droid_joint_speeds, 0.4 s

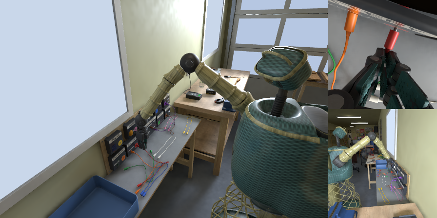R joints 129 0 16 95 -24 -35 39, 790 -85 74, 3 -1 -100, -17 -99 0, 5. Torso joints 623. Base. Camera 325 843 942, 27 -84 -48, -96 -29 -2

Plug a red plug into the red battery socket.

[0.00, -0.04, -0.03, 0.00, -0.02, 0.06, 0.02, 1.00, 0.000, 0.000, 0.000, 0.000]
